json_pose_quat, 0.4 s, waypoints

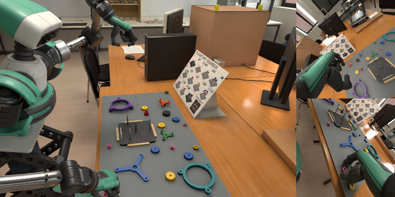R 344 -325 758, 0 0 -100, 76 65 0, 18, tips 15 29 124, 24 61 125, 6 64 125, -10 40 66, -21 39 60. L 456 130 1129, 0 0 -100, -100 0 0, 19, tips 17 -23 106, 17 -70 108, 6 -44 74, -10 -40 66, -22 -38 60. Base. Camera 401 -784 1377, 16 86 -49, 98 -17 2
{"right": {"position": [0.344, -0.325, 0.758], "rotation": [0.003, -0.419, -0.908, -0.001], "gripper": 0.018, "thumb": [0.015, 0.029, 0.124], "index": [0.024, 0.061, 0.125], "middle": [0.006, 0.064, 0.125], "ring": [-0.010, 0.040, 0.066], "little": [-0.021, 0.039, 0.060]}, "left": {"position": [0.456, 0.130, 1.129], "rotation": [0.002, 0.707, -0.707, -0.001], "gripper": 0.019, "thumb": [0.017, -0.023, 0.106], "index": [0.017, -0.070, 0.108], "middle": [0.006, -0.044, 0.074], "ring": [-0.010, -0.040, 0.066], "little": [-0.022, -0.038, 0.060]}, "base": [0.000, 0.000, 0.000]}

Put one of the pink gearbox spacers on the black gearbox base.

{"right": {"gripper": 0.005, "thumb": [0.015, 0.035, 0.124], "index": [0.024, 0.052, 0.125], "middle": [0.006, 0.057, 0.125], "ring": [-0.010, 0.041, 0.066]}, "left": {"index": [0.017, -0.071, 0.107], "little": [-0.021, -0.038, 0.060]}}
